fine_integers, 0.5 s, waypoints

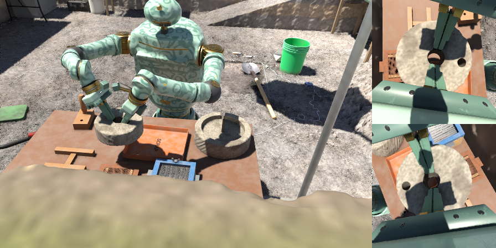R 634 -34 202, 0 47 -88, 100 0 0, 1. L 634 32 202, 0 -47 -88, -100 1 -1, 1. Base. Camera 1436 550 863, -77 -26 -59, -33 94 2
63444,-3362,20246,-19461,-19527,-4847,110,63423,3226,20215,19406,-19612,4907,86,0,0,0

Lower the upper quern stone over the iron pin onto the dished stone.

63252,-3377,20981,-19461,-19487,-4852,3000,63113,3288,20916,19266,-19744,5054,3000,-9416,9353,1019
